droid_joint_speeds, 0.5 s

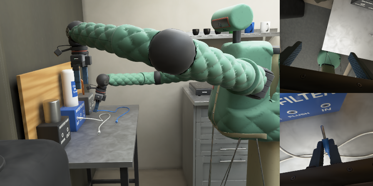R joints 71 53 -70 100 68 -83 42, 861 -324 86, 30 2 -95, 5 -100 0, 14. L joints 113 47 -96 98 -73 98 -128, 785 244 362, 0 0 -100, 0 -100 0, 110. Torso joints 648. Base. Camera 521 1230 523, 3 -98 -21, -100 -2 -4

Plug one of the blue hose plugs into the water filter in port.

[0.00, -0.06, 0.00, -0.10, -0.02, -0.01, 0.03, 1.00, 0.00, 0.00, 0.00, 0.00, 0.00, 0.00, 0.00, 0.00, 0.000, 0.000, 0.000, 0.000]
